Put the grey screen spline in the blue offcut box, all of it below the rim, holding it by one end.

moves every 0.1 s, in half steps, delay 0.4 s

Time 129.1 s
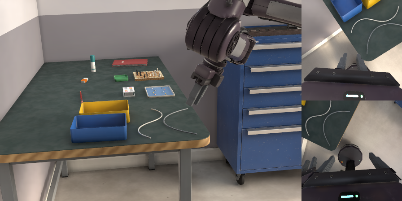C518 R564570578500600500575500566110e641539537 L531596534458590509552516584029e533528446

L497544533491500467500
L500522526484500472500
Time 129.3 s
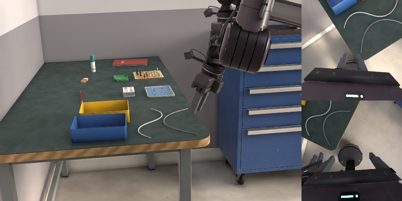C518 R564570578500600500575500566110e641539537 L533604539467594511552508585029e549535446

L502506516483500478500
L501498506490500489500
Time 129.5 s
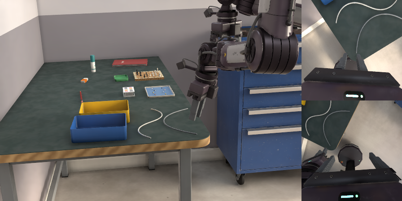C518 R564570578500600500575500566110e641539537 L533611545481597511552501585029e564539451

R503498495
hold
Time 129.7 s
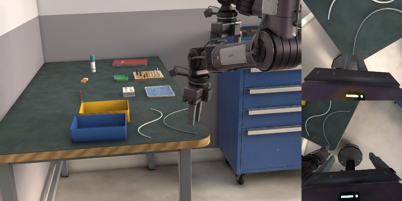C518 R564570578500600500575500566110e641539537 L533616548493600506552498585029e570540461

hold
hold
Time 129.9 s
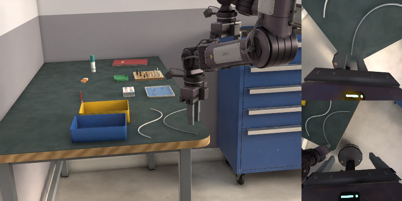C518 R564570578500600500575500566110e641539537 L533616550499600500552500585029e569540468

L500512500
L500524500
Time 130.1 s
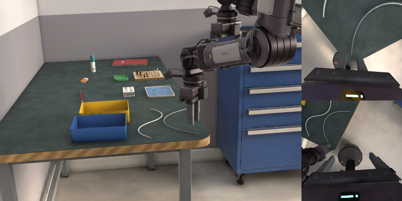C518 R564570578500600500575500566110e641539537 L533616550500600500552500585029e569539470

L500530500
L500532500500498500500
